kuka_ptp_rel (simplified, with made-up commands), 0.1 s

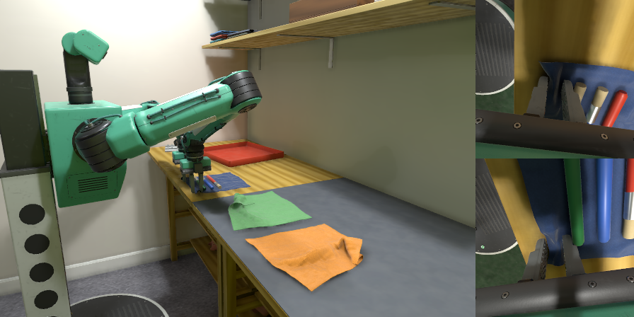R joints 113 20 -119 123 -84 62 14, 422 -35 13, 3 -1 -100, 99 -13 3, 21. L joints 93 36 -99 124 87 -83 -9, 442 111 13, 2 0 -100, 99 -13 2, 19. Torso joints 494. Base. Camera -46 -1173 443, 48 84 -25, 87 -50 0

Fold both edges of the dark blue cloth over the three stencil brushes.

R: PTP_REL {A1 -0.01, A2 0.06, A3 -0.03, A4 -0.19, A5 -0.04, A6 0.05, A7 -0.22}
R: GRIP(13.7)
L: PTP_REL {A1 -0.01, A2 -0.08, A3 0.04, A4 -0.34, A5 0.09, A6 -0.01, A7 -0.26}
L: GRIP(13.9)
